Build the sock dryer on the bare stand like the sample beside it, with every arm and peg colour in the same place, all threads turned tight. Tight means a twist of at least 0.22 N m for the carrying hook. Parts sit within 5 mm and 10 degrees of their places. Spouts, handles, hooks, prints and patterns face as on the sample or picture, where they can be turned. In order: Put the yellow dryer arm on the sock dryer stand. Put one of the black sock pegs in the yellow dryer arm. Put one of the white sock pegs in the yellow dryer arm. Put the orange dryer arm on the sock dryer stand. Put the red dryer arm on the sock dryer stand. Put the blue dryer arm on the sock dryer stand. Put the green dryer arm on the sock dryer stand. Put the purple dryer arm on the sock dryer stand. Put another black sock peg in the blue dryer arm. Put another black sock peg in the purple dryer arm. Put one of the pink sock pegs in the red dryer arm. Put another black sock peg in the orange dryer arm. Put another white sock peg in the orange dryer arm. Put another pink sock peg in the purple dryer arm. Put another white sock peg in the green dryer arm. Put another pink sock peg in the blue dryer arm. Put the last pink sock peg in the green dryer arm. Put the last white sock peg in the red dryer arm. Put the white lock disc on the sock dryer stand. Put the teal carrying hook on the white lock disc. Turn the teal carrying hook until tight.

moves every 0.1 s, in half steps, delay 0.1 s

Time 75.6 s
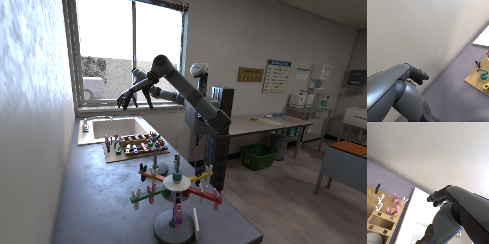C517 R408568561500600500403500476096t517487622i529606624m506607625r482607621e445554648 L451546457500600500597499525096t517513622i529394623m506393625r482393621e543554443

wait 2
Rr501490501
Rr504458495
Rr505437468
Rr504448448
Rr501476454
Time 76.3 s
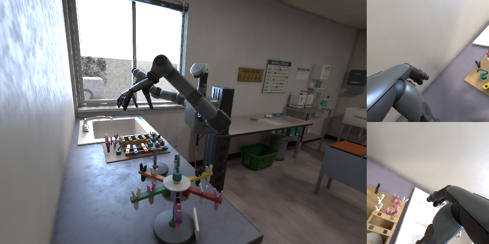C517 R407568561500600500403500476096t517487622i529606624m506607625r486564614e445554648 L451546457501600500597499525096t517513622i529394623m506393625r482393621e543554443

Rr500496476
Rr500500492
hold
Rt500506502i499494501m500494500 L507496487
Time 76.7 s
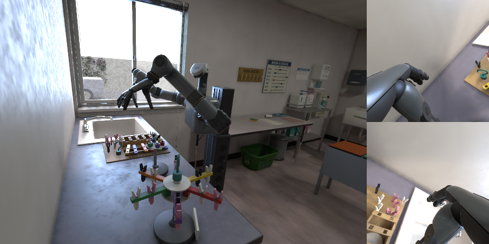C517 R407568561500600500403500476096t517487622i529606624m506607625r487540568e445554648 L451546457501600500597499525096t517513622i529394623m506393625r482393621e543554443

Rt500511502i499489501m500488500 L517492467
Rt500512502i499489501m500488500 L526486446
Rt500512500i499488500m500488500 L533482432
Rt500509500i499488500m500488500 L538480420
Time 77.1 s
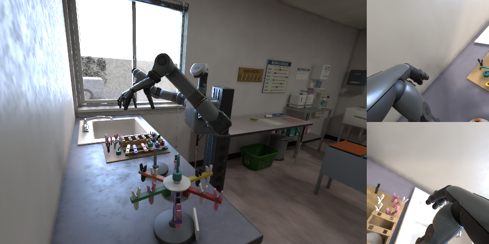C517 R407568561500600500403500476083t517497624i528595625m506597625r487540567e445554648 L454545450500600500597500525096t517513622i529394623m506393625r482393621e545556443

Rt500509500i499489500m500488500 L541478414e523498502
Rt500511500i499489500m500488500 L543476413e529484503
Rt500510500i499488500m500488500 L543474413
Rt500509500i499488500m500488500 L542476411
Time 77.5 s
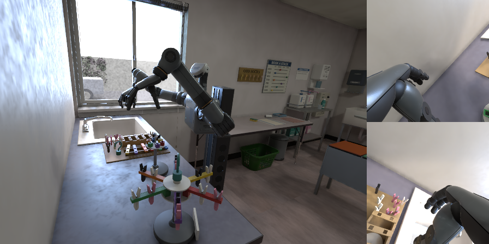C517 R407568561500600500403500476057t517509624i527582625m506582625r487540567e445554648 L463540432500600501597500525096t517513622i529394623m506393625r482393621e548556443

Rt500509500i499495500m500490500 L540476412
Rt500509500i499494500m500495500 L540478415
Rt500502499i500496499m500498499 L538480420
Rt501515496i499489497m500491497r500500498 L533480432
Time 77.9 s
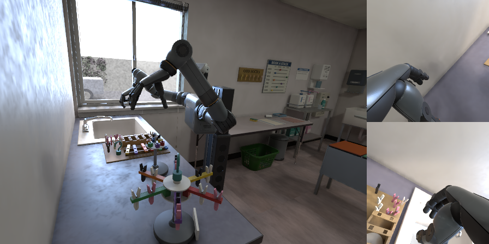C517 R407568561500600500403500476034t517520624i526571625m506569625r487540567e445554648 L473535412500600501597499525096t517513622i529394623m506393625r482393621e549552444

Rt500504500i500499500m500499500r500501500 L526484446
Rt500510498i500497499m500497499r500500499 L517490467
Rt501517495i499493498m500493497r500500497 L506496486
Rt499497501i500503501m500502501r500500501
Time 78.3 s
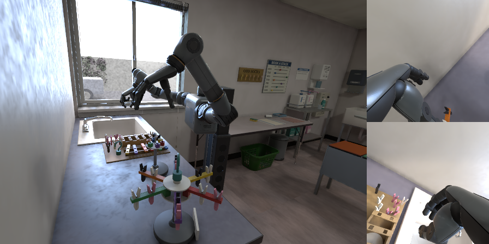C517 R408568561500600500403500476021t517528623i525565624m506566624r487540566e445554648 L479532400500600501597499525096t517513622i529394623m506393625r482393621e550545445

Rr500500501
Rt499488503r500500502
Rt500495501
hold
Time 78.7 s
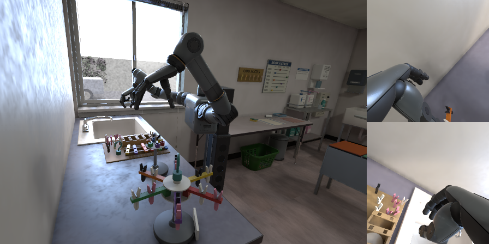C517 R407568561500600500403500476024t516527623i525568625m506567624r487540566e445554648 L479532400501600500597499525096t517513622i529394623m506393625r482393621e550545445

R503500496497500499500
R506502490494500496500
R512506480490500494500e499502498
R519508470483502489500e499502498
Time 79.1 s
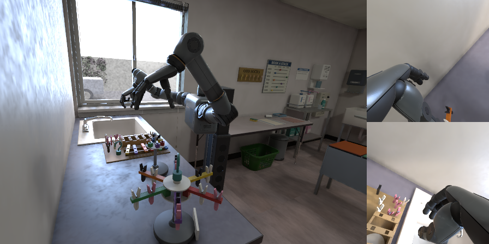C517 R408569560501600498403501476026t517526624i525568625m506568625r487540566e445554648 L479532400501600500597499525096t517513622i529394623m506393625r482393621e550545445

R526508462477502485500e499504498
R533510454472504481500e498508496
R542508445467506474500e497510495
R549506437463508467500e497510495
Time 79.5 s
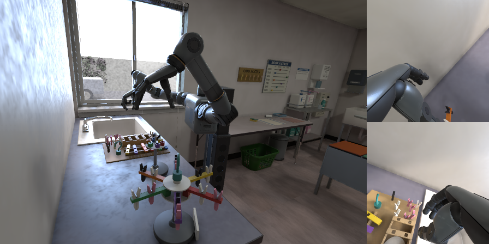C517 R414571551512598482403508477026t517525624i525568625m506568625r487540566e445555647 L479532400501600500597499525096t517513622i529394623m506393625r482393621e550545445

R555500432459510460500e497510495
R559492432458514452500e496514493
R564486431455518442500e497518495
R567476430453522434500e498516492
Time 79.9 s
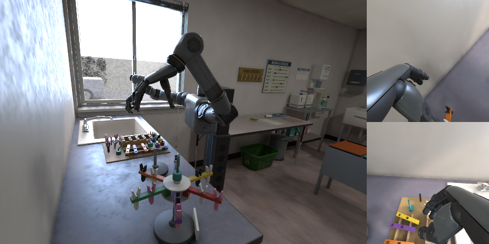C517 R427570535536580453407530480026t517525624i525568625m506568625r487540566e444557645 L479532400501600500597499525096t517513622i529394623m506393625r482393621e550545445

R564466431454524423500e495520491
R557454435457528412500e495520487
R546448441462532403500e496518488
R534444447464534395500e497520490
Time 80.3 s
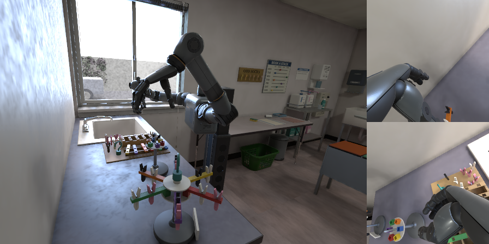C517 R441561519556531423432571479026t517525624i525568625m506568625r487540567e443561643 L479532400501600500597499525096t517513622i529394623m506393625r482393621e550545445

R514442452470536385500e498520492
R494448458476536378500e497524486 L501498502
R476456463480536369500e498522487
R462470465485534361500e498520487
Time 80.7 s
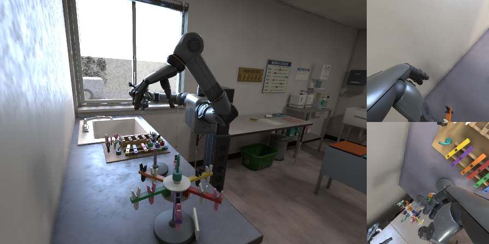C517 R444547507531471410500595469026t517525624i525568625m506568625r487540567e442565640 L479532400501600500597499525096t517513622i529394623m506393625r482393621e550545445

R457484464493530358500e496514479
R465496457501526360500e494498476
R484504447508520366500e490474463
R508512440516516377500e488448459 L502500499
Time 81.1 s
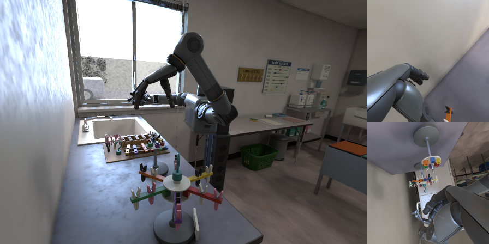C517 R433542499469466411575548455026t517525624i525568625m506568625r487540567e441566635 L479531400501600500597499525096t517513622i529394623m506393625r482393621e550545445

R525520438522516390500e494428454
R530532440528520396500
R525544451531526403500
R516556465534534408500
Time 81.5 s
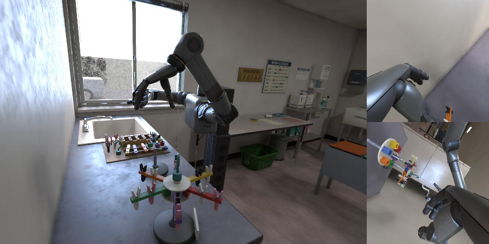C517 R436549486448520417581482445026t517525624i525568625m506568625r487540567e440552625 L479531400501600500597499525096t517513622i529394623m506393625r482393621e550545445

R507564478532542414500e519418459
R496566493532548421500
R488566506531556428500e530422467
R479560520529562438500e534424469
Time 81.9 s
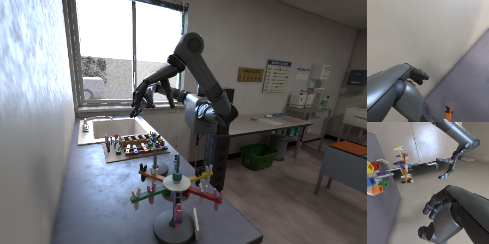C517 R437565481457570443537457418026t517525624i525568625m506568625r487540567e444534616 L479532400501600500597499525096t517513622i529394623m506393625r482393621e550545445

R473556532524564445500e537428472
R467548541518568452500e541432475
R462538549516570461500e543440478
R464530552513566469500e541446479
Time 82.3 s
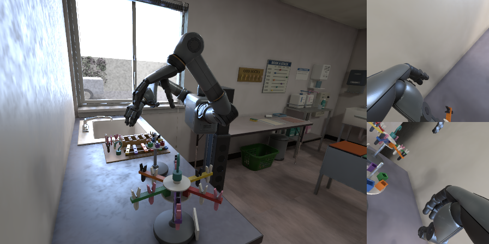C517 R432578489474593475475469408026t517525624i525568625m506568625r487540567e452519611 L479532400501600500597499525096t517513622i529394623m506393625r482393621e550545445

R466522556510564475500e542450481
R464514557508560480500e541456484
R467508555506556486500e536464486
R472502550503550489500e532468488
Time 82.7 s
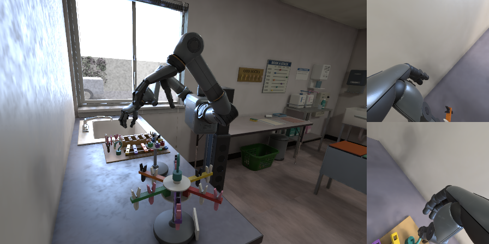C517 R424584501487599492430485430026t517525624i525568625m506568625r487540567e461509607 L479532400501600500597499525096t517513622i529394623m506393625r482393621e550545445

R476500546503544492500e530472489
R480498540502536495500e525480492
R485496532501528497500e520484494
R489496523501520497500e516488496
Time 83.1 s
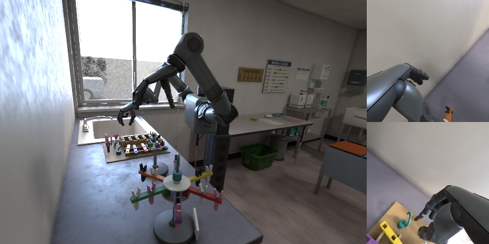C517 R419584512493600497409492458026t517525624i525568625m506568625r487540567e467503605 L479532400501600500597499525096t517513622i529394623m506393625r482393621e550545445

R494498514500512500500
R498498505500506500500
hold
hold
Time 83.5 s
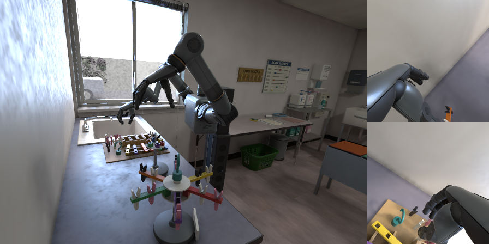C517 R417583515494600497405493468026t517525624i525568625m506568625r487540567e469501605 L479532400501600500597499525096t517513622i529394623m506393625r482393621e550545445

hold
R503512501501502502500
R504528503501504502500
R505550504500506500500
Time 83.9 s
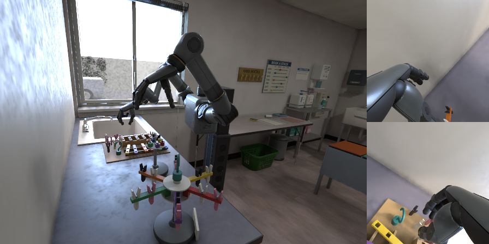C517 R418585516493600498405493470026t517525624i525568625m506568625r487540567e469501604 L479531400501600500597499525096t517513622i529394623m506393625r482393621e550545445

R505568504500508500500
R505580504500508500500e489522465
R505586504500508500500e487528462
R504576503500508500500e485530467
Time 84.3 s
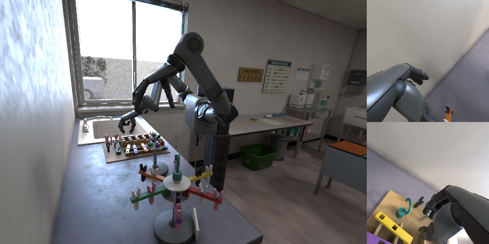C517 R418601517493600499403493475026t517526624i525568625m506568625r487540567e467505599 L479531400501600500597499525096t517513622i529394623m506393625r482393621e550545445

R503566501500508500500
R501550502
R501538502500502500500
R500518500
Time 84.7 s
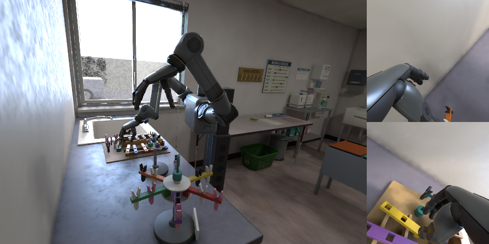C517 R419614517493600499402493479026t517526624i525568625m506568625r487540567e463511593 L479532399501600500597499525096t517513622i529394623m506393625r482393621e550545445

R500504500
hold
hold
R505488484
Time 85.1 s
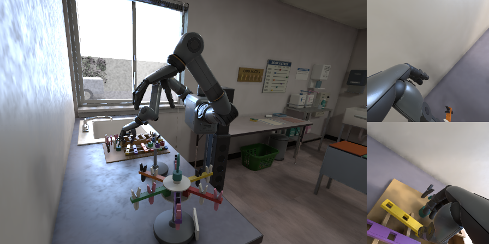C517 R419616517493600499402493480026t517525624i525568625m506568625r487540567e463513592 L479532400501600500597499525096t517513622i529394623m506393625r482393621e550545445

R509478469
R509492469e512504476
R508512476
R503512487
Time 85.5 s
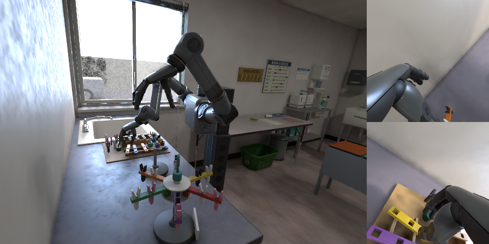C517 R420614511493600500402493480026t517525624i525568625m506568625r487540567e464513589 L479532400501600500597499525096t517513622i529394623m506393625r482393621e550545445

R501504497
R499500503498502501500
R501500502
hold
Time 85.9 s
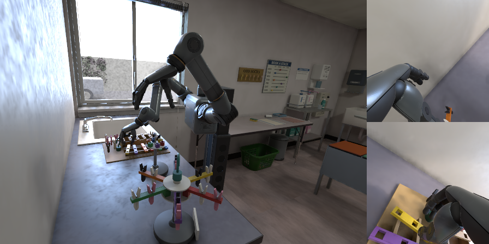C517 R421615510492600499402492481026t517525624i525568625m506568625r487540567e464515587 L479531400501600500597499525096t517513622i529394623m506393625r482393621e550545446

R500502500
R500510500
R500520500
R500526500
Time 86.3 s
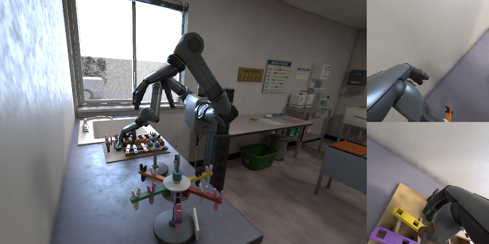C517 R421617510492600499402492481026t517525624i525568625m506568625r487540567e464515587 L479532400501600500597499525096t517513622i529394623m506393625r482393621e550545446

R500528500502500499500
R500524500
R501518502
R501510502
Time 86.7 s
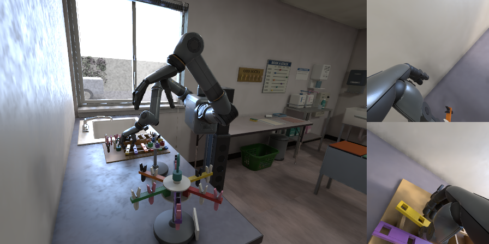C517 R421622510493600500402493481026t517525624i525568625m506568625r487540567e463519585 L479532399501600500597499525096t517513622i529394623m506393625r482393621e550545446

hold
hold
hold
hold
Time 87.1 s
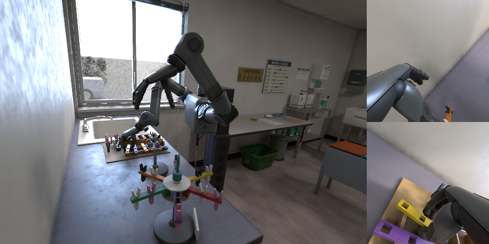C517 R421623510493600500402493481026t517526624i525568625m506568624r487540567e462519585 L479531400501600500597499525096t517513622i529394623m506393625r482393621e550545446

Rm500501500
hold
hold
hold
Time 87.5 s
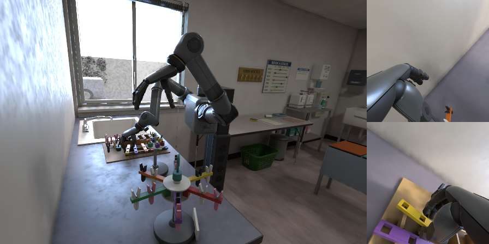C517 R421623510493600500402493481026t517526624i525568625m506568624r487540567e462519585 L479532400501600500597499525096t517513622i529394623m506393625r482393621e550545446

hold
hold
hold
Rm500501501
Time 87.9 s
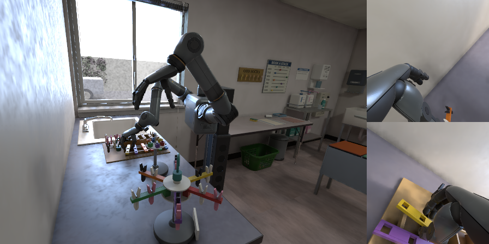C517 R421623510493600500402493481026t517525624i525568625m506568624r487540567e462519585 L479532400501600500597499525096t517513622i529394623m506393625r482393621e550545446

Rt500505500i500495500m500496501
Ri499494500m500496500
Rt500505500i499494500m500495500
R500502500t500505500i499494500m500494500
Rt500502500
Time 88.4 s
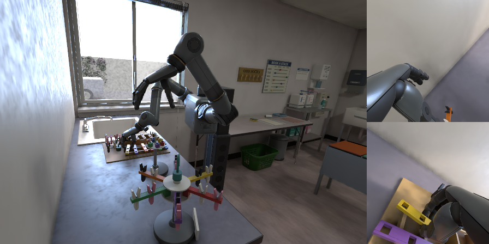C517 R421623510493600500402493481017t517530624i525563625m506564625r487540567e462519585 L479532400501600500597499525096t517513622i529394623m506393625r482393621e550545446

Rt500499500i500499500m500494500
Rt501509497i500495498m500496498
Rt502520493i499490496m500493496r500500497
Rt503529490i499486495m500490495
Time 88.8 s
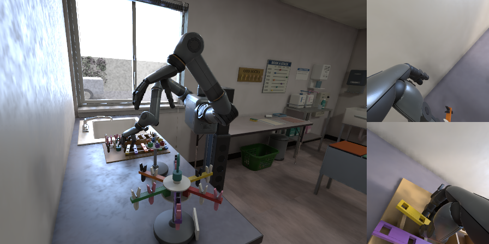C517 R421623510493600500402493481014t517530624i525561625m506561625r487540566e462519585 L479532400501600500597499525096t517513622i529394623m506393625r482393621e550545446

Rt503527490m500489495r500500497
Ri499486495r500500497
Rr500500497
Rr500500497
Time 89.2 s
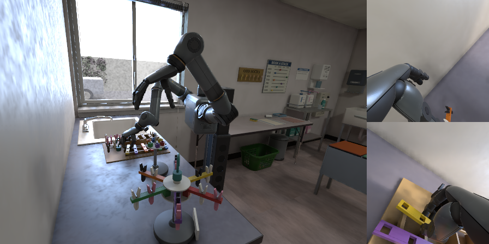C517 R421623510493600500402493481012t516532623i525561625m506561624r487540562e462519585 L479532400501600500597499525096t517513622i529394623m506393625r482393621e550545446

hold
Rt504525490r500501497
R500492500
R500468500e510478506
R502444499500492500500r500501498e514464518
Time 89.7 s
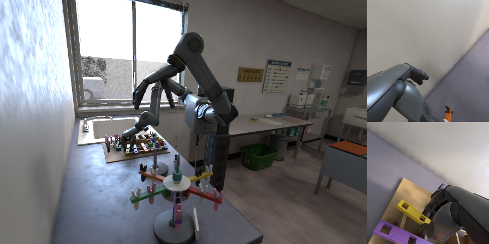C517 R421622510493600500402493481012t516532623i525561625m506561624r487541558e462519585 L479532400501600500597499525096t517513622i529394623m506393625r482393621e550545446

R507432496502476499500e509460536
R518434491502460499500e508462546
R538446483500448500500e507466544
R553458475499440498500e504474538
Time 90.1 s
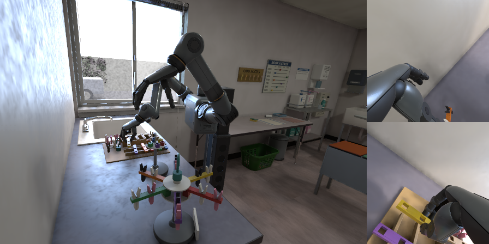C517 R423609509493600499407493464012t516532623i525561625m506561624r487542557e465511592 L479532400501600500597499525096t517513622i529394623m506393625r482393621e550545445

R560462472501438497500
R561464471501438497500
R561464469499438498500e511484517
R560468472499440498500e521480505
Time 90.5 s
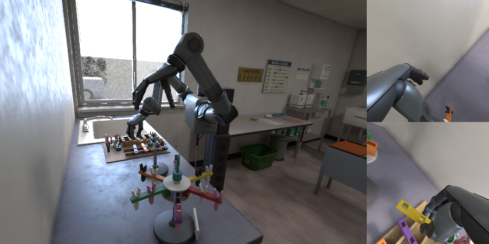C517 R435600503495600497433494426012t516532623i525561625m506561624r487542556e466506599 L479532400501600500597499525096t517513622i529394623m506393625r482393621e550545445

R560468472499442498500e513486503
R559466470499444498500e482510514
R555468472500444500500e449540524
R554470475500442500500e435562522
